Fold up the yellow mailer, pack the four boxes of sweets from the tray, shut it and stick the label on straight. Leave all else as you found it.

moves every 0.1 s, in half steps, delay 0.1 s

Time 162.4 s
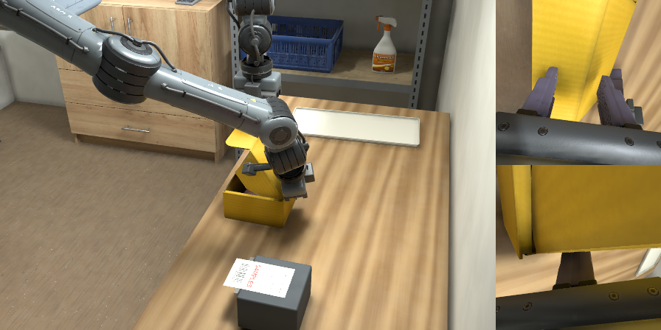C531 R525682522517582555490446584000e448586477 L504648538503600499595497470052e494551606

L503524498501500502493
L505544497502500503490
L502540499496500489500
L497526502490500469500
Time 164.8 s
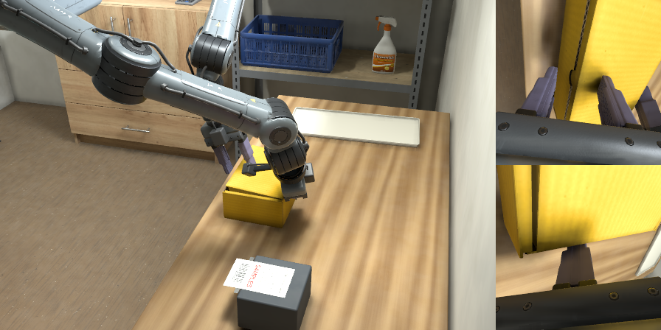C531 R525682521517582555490446584000e447586477 L492677541532594490590467472053e492568605

hold
hold
hold
L500502500
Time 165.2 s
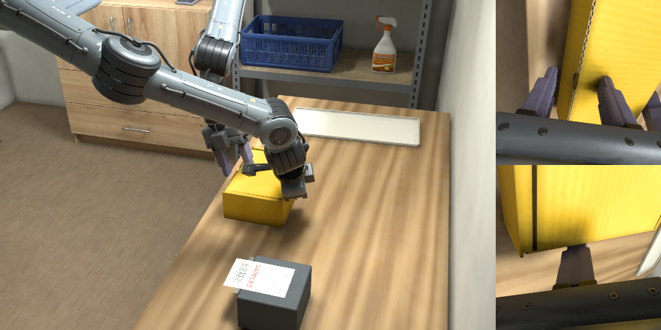C531 R525682521517582555490446584000e447586477 L492678541530595491591469471054e492568604

hold
hold
R502466474 L495468503
R502438451498500497510 L490438506498496501487
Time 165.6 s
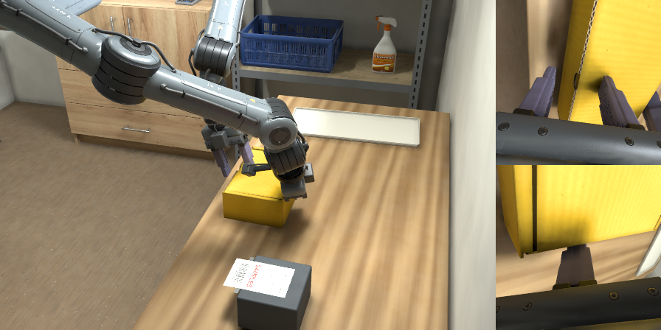C531 R525681521517582555490446584000e447586477 L491678542529595491591469471056e492568604

R503448448488506482506 L506444510492482507500
R496476463477510467508 L523468524486466512474
R490488474470514459500 L530476534482456517500
R493484472468516454504 L535474531478452519461e503492580
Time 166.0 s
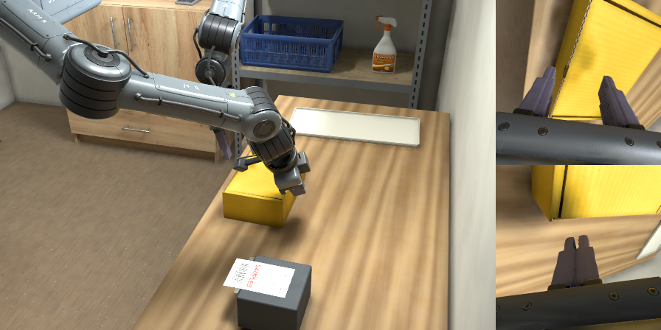C531 R524672511534584543487459590010e439583458 L494667545525596488596474490055e494563613

R496482468467516452500 L540472531478452519500e499492581
R493482467467514452508 L538474531478452519473e495492578
R491482468468514454500 L537476534478452519500
R491480468467516452503 L540476531477452517495
